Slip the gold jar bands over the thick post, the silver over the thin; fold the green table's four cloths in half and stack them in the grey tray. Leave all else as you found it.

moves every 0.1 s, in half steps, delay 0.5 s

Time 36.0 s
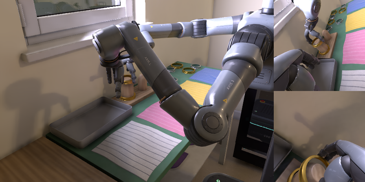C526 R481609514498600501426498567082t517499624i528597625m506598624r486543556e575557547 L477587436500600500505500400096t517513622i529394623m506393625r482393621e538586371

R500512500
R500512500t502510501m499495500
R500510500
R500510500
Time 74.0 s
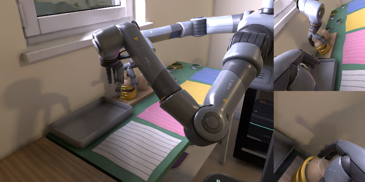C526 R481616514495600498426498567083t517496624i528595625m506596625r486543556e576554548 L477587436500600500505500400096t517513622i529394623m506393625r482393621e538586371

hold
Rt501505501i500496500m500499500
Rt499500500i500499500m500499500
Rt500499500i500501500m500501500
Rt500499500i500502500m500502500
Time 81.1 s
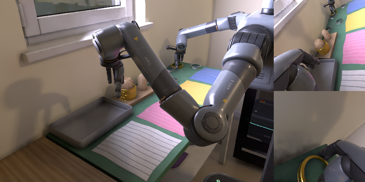C526 R566637643496600503519498598096t516487621i529606623m506607625r487540566e639554584 L477587436500600500505500400096t517513622i529394623m506393625r482393621e538586371

Rt500507501m500489500
Rt501501503i500499501m500500501
Rt501505502i500498501m500499500r500500498
Rt501508502i500497502m500498501r500500497
Ri500496501m500497500
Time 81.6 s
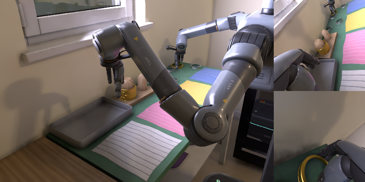C526 R566637643496600503519498598088t516495622i528599624m506600624r487540566e639554584 L477587436500600500505500400096t517513622i529394623m506393625r482393621e538586371

Rt500508502i500493501m500495500r500500497
Rr500500497
hold
Rr500500497
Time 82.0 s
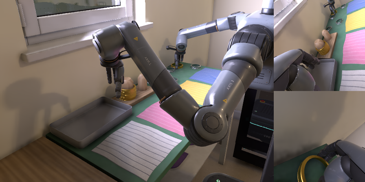C526 R566637643496600503519498598085t517496624i528598625m506598625r487540565e639554584 L477587436500600500505500400096t517513622i529394623m506393625r482393621e538586371

Ri500495500
hold
Rr500501498
R500492500
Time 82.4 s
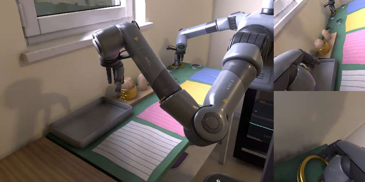C526 R566637643496600503519498598084t517496624i528597625m506597625r487540562e639554584 L477587436500600500505500400096t517513622i529394623m506393625r482393621e538586371

R500478500
R499460498t500508501i500495501r500501499
R501446497
R492440484
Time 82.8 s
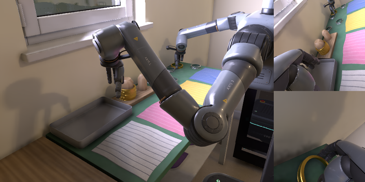C526 R566637643496600503519498598084t517496624i528597624m506597625r487540559e639554584 L477587436500600500505500400096t517513622i529394623m506393625r482393621e538586371

R486442464500496500500
R478448443500492500500t500509501i500494501m500495500r500501499
R474456429499490498500
R473462423499490498500
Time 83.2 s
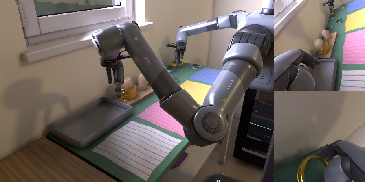C526 R566631643496600503519498598084t516496624i528597624m506597625r487542557e640552584 L477587436500600500505500400096t517513622i529394623m506393625r482393621e538586371

R470462422500490500500
R470464422500490500500
R467466422497490499500
R463472422497488499500
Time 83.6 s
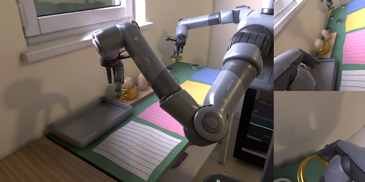C526 R563619634496600504515497599083t516497624i528596625m506597625r486543557e644546584 L477587436500600500505500400096t517513622i529394623m506393625r482393621e538586371

R458478425499484498500
R453484426499482498500
R449488426500482500500
R447492427500482500500
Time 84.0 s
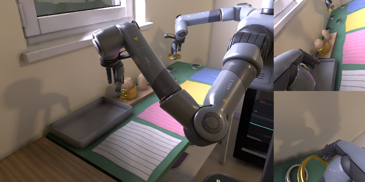C526 R556611616496600504507497600083t516497624i528596625m506597625r486543556e644543584 L477587436500600500505500400096t517513622i529394623m506393625r482393621e538586371

R447490427498482501500
R447490427498480501500
R447490427500482500500
R447490427500482500500
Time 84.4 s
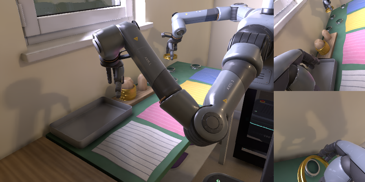C526 R546606599496600502495497600083t516497624i528596625m506597625r486543556e638543584 L477587436500600500505500400096t517513622i529394623m506393625r482393621e538586371

R445492428500482500500
R447492427500482500500
R447490427500482500500
R446490425498480501500
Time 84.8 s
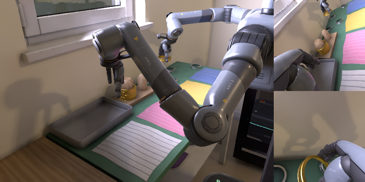C526 R534604583495600501480498598083t516497624i528596625m506597625r486543556e628544584 L477587436500600500505500400096t517513622i529394623m506393625r482393621e538586371

R446490425499480503500
R447492427501482502500
R446492430500480500500
R445496428500478500500
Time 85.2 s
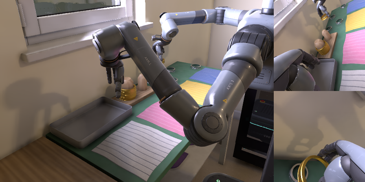C526 R522602567496600501467498594083t516497624i528596625m506597625r486543556e616546581 L477587436500600500505500400096t517513622i529394623m506393625r482393621e538586371

R443498429498478501500
R443498429498476501500
R443498429501476502500
R444500431501476502500
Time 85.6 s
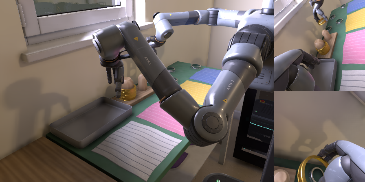C526 R510600550495600500454497589083t516497624i528596625m506597625r486543556e603546575 L477587436500600500505500400096t517513622i529394623m506393625r482393621e538586371

R444500431498476501500e457508456
R448504436498480501500e461512454 Le500500500
R456510447499488503500e467514457
R467514461499494503500
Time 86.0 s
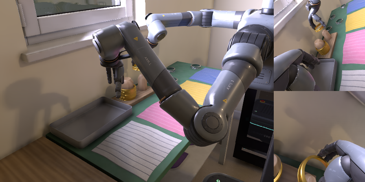C526 R498600534496600499439498579083t516497624i528596625m506597625r486543556e591547567 L477587436500600500505500400096t517513622i529394623m506393625r482393621e538586371

R477518474t501508501i500493501m499495500
R486510485
R494504494
hold
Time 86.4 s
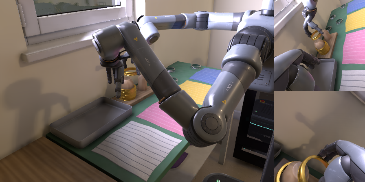C526 R485600520496600498427498568083t516497624i528596625m506597625r486543556e580548556 L477586436500600500505500400096t517513622i529394623m506393625r482393621e537587371

R501500502
hold
hold
hold
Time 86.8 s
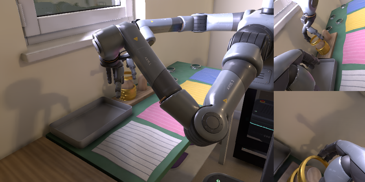C526 R481603514496600498426498567083t516496624i528596625m506596624r486543556e576550550 L477587436500600500505500400096t517513622i529394623m506393625r482393621e538586371

R501504502
R501508502
R501512502
R500512500
R500510500
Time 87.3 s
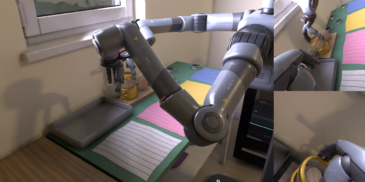C526 R481604514495600498426498567083t516496624i528595625m506596624r486543556e576550550 L477587436500600500505500400096t517513622i529394623m506393625r482393621e538586371

R500510500
R502510499
R502510499i501495501m499496501
R500510500
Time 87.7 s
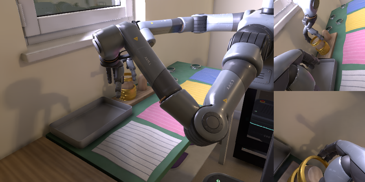C526 R481606515495600498426498567083t516496624i528595625m506596624r486543556e576551550 L477587436500600500505500400096t517513622i529394623m506393625r482393621e538586371

R500512500
R500512500
R500512500
R502510499
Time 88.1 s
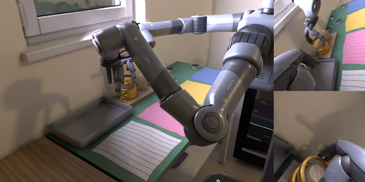C526 R481608515495600498426498567083t516496624i528595625m506596625r486543556e576552549 L477587436500600500505500400096t517513622i529394623m506393625r482393621e538586371

R502510499
R500510500i501494501m499496500
R501510502
R501510502
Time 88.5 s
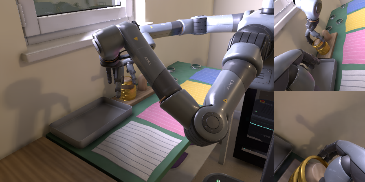C526 R481610515495600498426498567083t516496624i528596625m506596625r486543556e576553549 L477587436500600500505500400096t517513622i529394623m506393625r482393621e538586371

R500510500
R500512500
R500510500
R500508500
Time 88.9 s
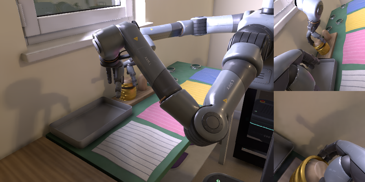C526 R481613515495600498426498567083t516496624i528596625m506596625r486543556e576554549 L477587436500600500505500400096t517513622i529394623m506393625r482393621e538586371

R500506500
hold
hold
Rt500505501i500497500m499498500
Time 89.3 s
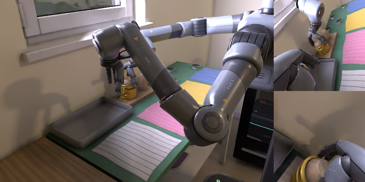C526 R481616515495600498426498567083t516496624i528596625m506596625r486543556e576555549 L477587436500600500505500400096t517513622i529394623m506393625r482393621e538586371

Rt500501500i500499500m500499500
Rt500499500i500501500m500501500
Rt500499500i500502500m500502500
Rt500498500i500502500m500502500
Rt500498500i500502500m500503500
Rt501494499i501506500m500508500r500499503
